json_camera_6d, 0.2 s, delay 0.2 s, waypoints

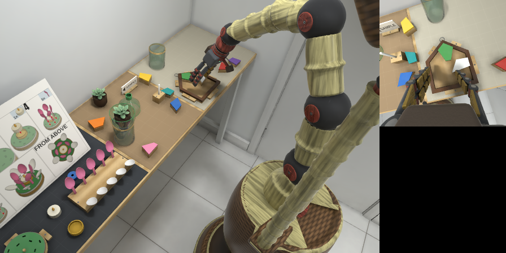R 48 -219 1340, -39 44 81, 69 -44 57, 71. Camera 950, 10 -65 -76
{"arm": {"position": [0.048, -0.219, 1.340], "rotation": [-0.609, -0.783, 0.129, 0.691, -0.443, 0.571], "gripper": 0.071}}

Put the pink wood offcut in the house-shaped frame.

{"arm": {"position": [-0.001, -0.160, 1.270], "rotation": [-0.256, -0.901, 0.351, 0.910, -0.103, 0.401], "gripper": 0.071}}
